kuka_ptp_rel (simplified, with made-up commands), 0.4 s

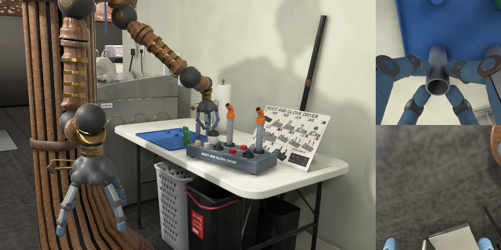R joints 5 -5 50 112 4 -109 -119, 301 -600 92, 0 0 -100, 42 91 0, 195, tips 0 -110 179, 109 0 179, 0 109 179, -109 0 179. L joints -8 51 99 94 -45 -81 -92, 473 662 97, 7 7 -99, -100 1 -7, 34, tips 0 26 179, 28 0 179, 0 -27 179, -28 0 179. Torso joints 493. Base. Camera 720 -1440 547, -17 96 -20, 98 18 2

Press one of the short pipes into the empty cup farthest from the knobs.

L: GRIP(11.4)
L: SET_thumb({thumb_x 0.0, thumb_y -14.6, thumb_z -10.2})
L: SET_index({index_x -21.1, index_y 0.2, index_z -14.6})
L: SET_middle({middle_x -0.1, middle_y 21.3, middle_z -14.7})
L: SET_ring({ring_x 21.6, ring_y 0.2, ring_z -14.7})
